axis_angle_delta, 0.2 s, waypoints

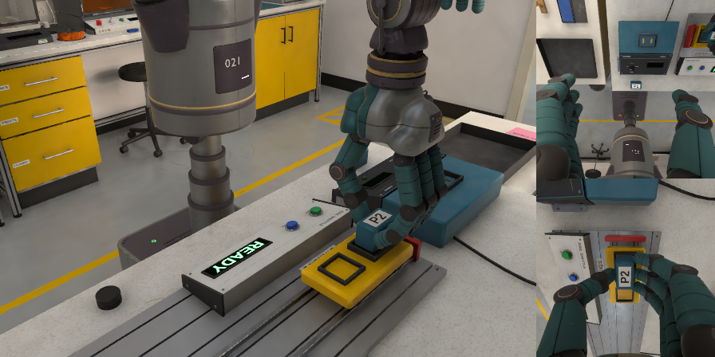R 891 -332 116, 1 0 -100, 100 2 1, 35, tips 0 -34 231, 37 29 234, 0 29 234, -37 28 234. L 751 55 396, 0 0 -100, 0 -100 0, 202, tips 0 120 232, 37 -117 234, 0 -117 234, -37 -117 234. Camera 1235 -946 558, -62 63 -47, 72 70 -1

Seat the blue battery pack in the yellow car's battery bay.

right position: 0.0 -0.1 -1.0; rotation: -0.13 0.97 -0.18 0.6; gripper: 2.0; thumb: 0.0 1.4 -0.4; index: 0.0 -0.8 -0.2; middle: 0.0 -0.7 -0.3; ring: 0.0 -0.8 -0.2
left position: 0.1 0.0 0.0; rotation: -0.59 -0.81 0.02 0.1
